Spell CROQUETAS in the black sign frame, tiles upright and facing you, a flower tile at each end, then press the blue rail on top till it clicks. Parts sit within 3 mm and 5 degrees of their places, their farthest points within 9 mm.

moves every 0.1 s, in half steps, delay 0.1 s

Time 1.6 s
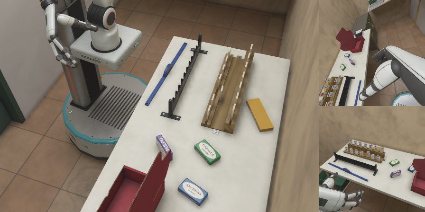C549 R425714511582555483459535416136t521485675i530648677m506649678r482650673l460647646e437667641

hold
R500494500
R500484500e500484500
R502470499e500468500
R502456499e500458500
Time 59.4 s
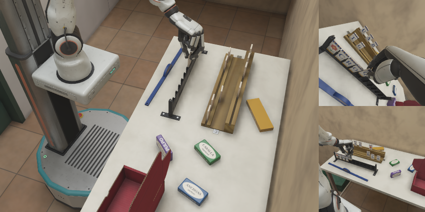C549 R530752538497594465596493472002t522556676i533579678m509579678r486560580l469560572e417636538

R498508499
R498508499
R499510498
R499510498
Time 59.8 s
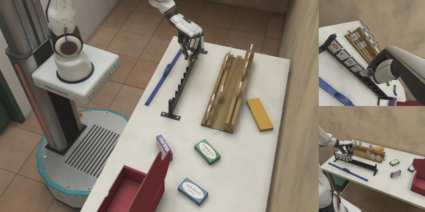C549 R530754538497594465596493472002t522556676i533579678m509579678r486560580l469560572e418636538

R498508499
R498506499
R499508498
R499508498
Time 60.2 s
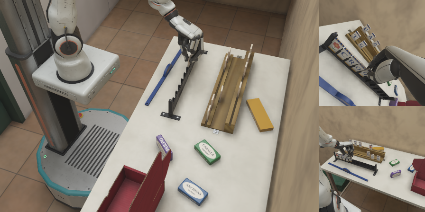C549 R530757538497594465596493471002t521556676i533579678m509579678r486560580l469560572e420636539

R498508499
R498508499
R499510498
R499508498
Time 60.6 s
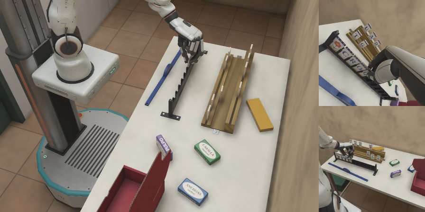C549 R530759538497594465596493472002t521556676i533579678m509579678r486560580l469560572e420636539

hold
hold
R498502499t501508497i499496498m500496498
Rt500501500i500499500m500499500
Rt500499500i500501500m500501500
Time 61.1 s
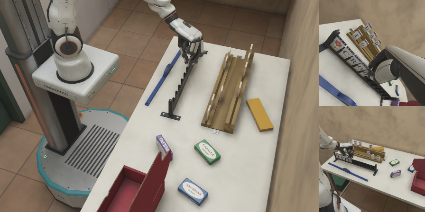C549 R530760538497594465596493472002t521555676i533579678m509578678r486560580l469560572e421637540

R499500496t500499500i500502500m500502500
R499486496t500498500i500502500m500503500
R501466498t500498500i500503500m500503500
R516440498t500492500i500507500m500507500r500499502l501498503
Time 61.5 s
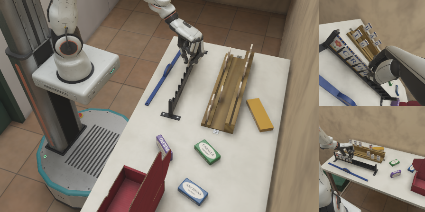C549 R531758538497594465596493472007t521553677i533581678m509581678r486560580l469560572e419636539

R533424499t500490500i500510500m500509500r500496505l500498505
R554420501i500507500m500508500r500498509l501497508
R570426505500502500500r500499506l501498507
R580438510r500500503l500500504
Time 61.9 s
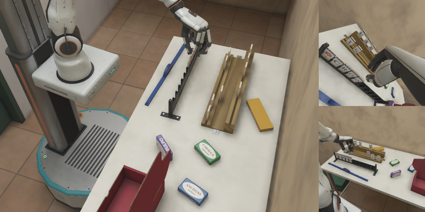C549 R540742538497594465596493471026t521543677i533590678m509590678r486557587l469557579e421637539

R586448517r500500503l500500502
R590458524499502498500l500500503
R592466530r500500503l501499503
R595480533r500500503
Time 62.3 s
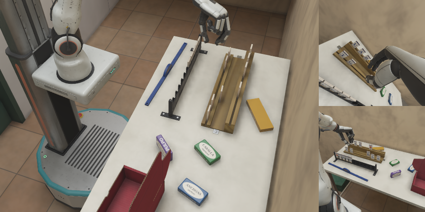C549 R559732543495594465595493469027t521542677i533590678m509591678r486557591l469556583e436642543

R595492533499500496500r500500503
R596506531499502496500
R596516529
R593530521
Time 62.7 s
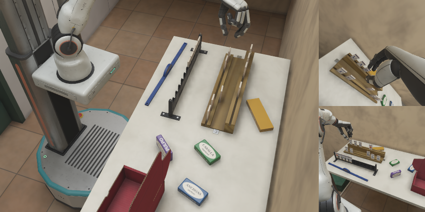C549 R581732550495593465595493468027t521542677i533590678m509591678r486557594l470555584e456654550

R589540512500500494500
R576550503
R558554500
R533544499499500496500
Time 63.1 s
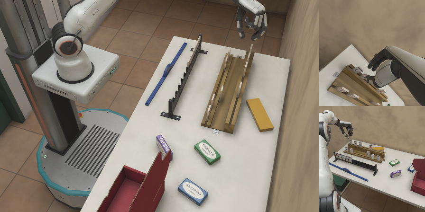C549 R599742553495594465594493468027t521542677i533590678m509591678r486557594l470555584e471671553

R514528498
R502512499
hold
hold
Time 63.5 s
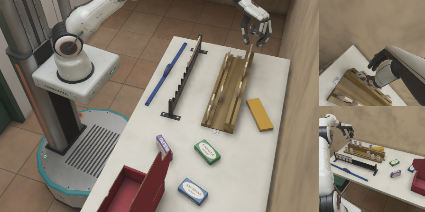C549 R602748553496593464594492468027t521542677i533590678m509591678r486557594l470555584e473674553

hold
hold
R498504499502498499500t500504500i500498500m500497500
R497514497502496499500t500506500i500496500m500495500
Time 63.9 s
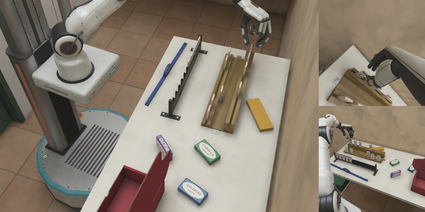C549 R602748553497593465594491468027t521542677i533590678m509591678r486557594l470555584e472673553

R495524497m500495500
R496530499t500505500i500496500m500495500
R498524499t500505500i500496500m500495500
R498514499t500505500i500496500m500495500
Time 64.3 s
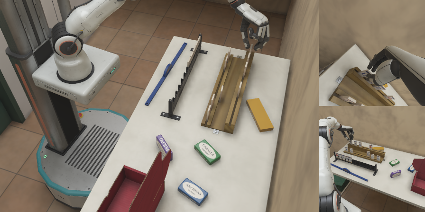C549 R602754553497594465595491469013t521550677i533585678m509584678r486557594l470555584e473674553

R498504499t500505500i500495500m500495500
Rt500505500i500495500m500495500
Rt500505500i500495500m500495500
Rt500500499i500495500m500500499
